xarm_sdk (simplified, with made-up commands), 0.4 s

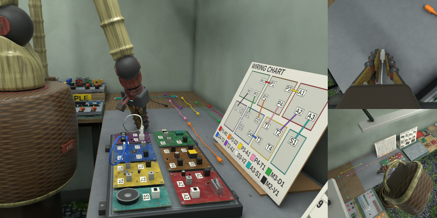R 365 261 826, 0 52 -86, 96 -24 -14, 13. Base. Camera 711 -701 1160, -25 93 -26, 96 26 1
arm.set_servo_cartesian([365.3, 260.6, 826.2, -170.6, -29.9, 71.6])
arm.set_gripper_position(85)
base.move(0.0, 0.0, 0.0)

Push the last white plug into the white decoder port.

arm.set_servo_cartesian([369.2, 244.6, 872.9, -168.5, -30.2, 70.1])
arm.set_gripper_position(0)
base.move(0.1, 0.0, 0.0)
